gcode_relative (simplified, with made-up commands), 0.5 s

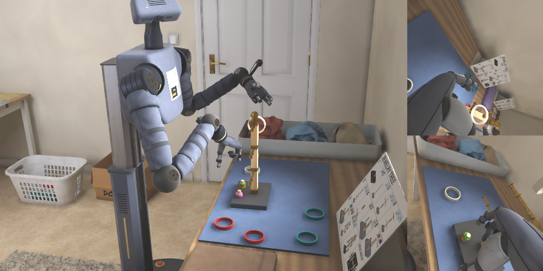R 330 16 153, -5 4 -100, 70 72 0, 57, tips 15 -2 124, 15 97 125, 6 44 74, -10 40 66, -21 39 59. L 429 258 377, 18 -97 15, -71 -2 71, 86, tips 15 4 124, 24 -97 126, 7 -98 125, -10 -40 66, -22 -39 60. Base. Camera 655 -1616 892, -24 91 -35, 97 24 -4

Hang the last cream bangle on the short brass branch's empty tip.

T1 G91 G1 X15.3 Y112.8 Z-26.1 A-2.2 B-2.0 C-0.5 S57.8
T2 G91 G1 X0.3 Y0.2 Z0.4 A0.0 B0.0 C0.0 S86.0
